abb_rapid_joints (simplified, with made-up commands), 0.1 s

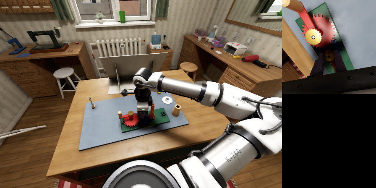R joints 70 104 -82 133 -74 86 -27, 582 -7 80, 0 0 -100, 100 1 0, 26. Torso joints 588. Base. Head 0 44. Camera 252 0 543, 72 0 -70, 0 -100 0
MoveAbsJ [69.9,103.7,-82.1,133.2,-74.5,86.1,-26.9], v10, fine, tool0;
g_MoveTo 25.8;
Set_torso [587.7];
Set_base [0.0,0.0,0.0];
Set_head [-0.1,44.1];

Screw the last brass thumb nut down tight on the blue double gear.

MoveAbsJ [70.4,107.1,-83.3,133.2,-73.0,83.2,-1.6], v150, fine, tool0;
g_MoveTo 0.0;
Set_base [0.1,-0.1,0.0];
